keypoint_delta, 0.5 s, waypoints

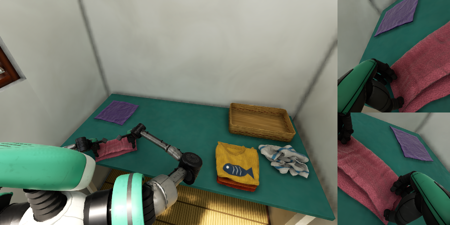R -266 822 720, -9 100 -4, -50 -1 87, 42, tips 15 19 125, 21 75 125, 4 76 125, -12 76 122, -28 78 110. L -471 825 665, -1 100 3, 29 3 -96, 42, tips 15 -19 124, 21 -75 126, 4 -75 125, -13 -76 122, -28 -78 109. Base. Camera 1651, -2 62 78, 100 4 0

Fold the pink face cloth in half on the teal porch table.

R500507500500500499500500499t500500500i500500500m500500500r500500500l500500500 L500504500501501496498501505t500500500i500500500m500501500r500500500l500501500 B500500500
